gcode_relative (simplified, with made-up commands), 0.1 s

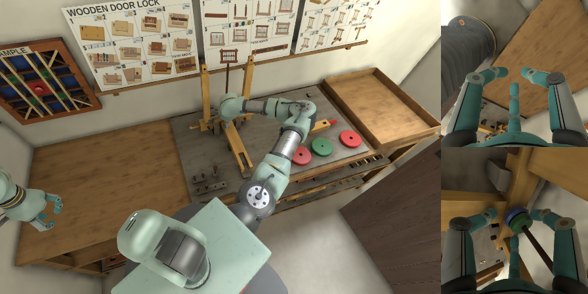R 485 -560 940, 40 -35 -84, 64 -55 54, 63, tips 0 -42 148, 33 19 147, -33 19 147. L 475 231 1074, 0 0 -100, 71 71 0, 27, tips 0 22 146, 19 -11 146, -19 -11 146. Base. Camera -39 -3 1780, 40 -40 -83, -69 -72 2

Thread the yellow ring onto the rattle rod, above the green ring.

T1 G91 G1 X-8.6 Y8.1 Z7.1 A0.0 B0.0 C0.0 S60.9
T1 M100 (thumb) 0.0 1.0 0.0
T2 G91 G1 X-0.5 Y0.0 Z0.2 A0.0 B0.0 C0.0 S27.2
